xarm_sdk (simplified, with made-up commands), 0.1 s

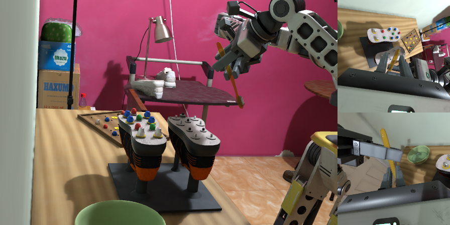R 493 141 1161, 49 80 -36, 70 -60 -39, 10. L 528 140 1189, 39 -60 -70, -44 -79 43, 30. Base. Camera 920 1096 1350, -27 -92 -28, -96 24 12
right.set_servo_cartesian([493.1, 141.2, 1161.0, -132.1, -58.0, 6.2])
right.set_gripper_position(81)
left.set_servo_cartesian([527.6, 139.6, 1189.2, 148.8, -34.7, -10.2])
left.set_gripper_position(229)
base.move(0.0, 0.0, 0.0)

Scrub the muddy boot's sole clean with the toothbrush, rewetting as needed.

right.set_servo_cartesian([492.9, 141.6, 1161.1, -132.1, -58.0, 6.2])
right.set_gripper_position(1)
left.set_servo_cartesian([526.5, 140.4, 1188.2, 149.0, -34.4, -10.5])
base.move(0.2, 0.0, 0.0)
